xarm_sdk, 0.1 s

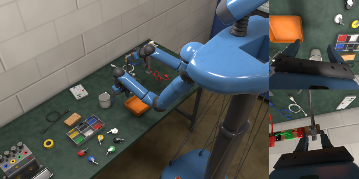R 698 171 324, 75 15 -64, -20 98 0, 42. L 510 384 181, 0 0 -100, 0 100 0, 94. Base. Camera -620 1008 1512, 60 -39 -70, -56 -83 -1
right.set_servo_cartesian([698.2, 170.6, 324.2, 179.8, 49.9, -168.6])
right.set_gripper_position(379)
left.set_servo_cartesian([510.3, 383.8, 181.2, -180.0, 0.0, -180.0])
left.set_gripper_position(850)
base.move(0.0, 0.0, 0.0)

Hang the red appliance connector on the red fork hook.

right.set_servo_cartesian([698.2, 170.5, 324.4, 179.8, 50.0, -168.6])
left.set_servo_cartesian([510.2, 383.8, 181.2, -180.0, 0.0, -180.0])
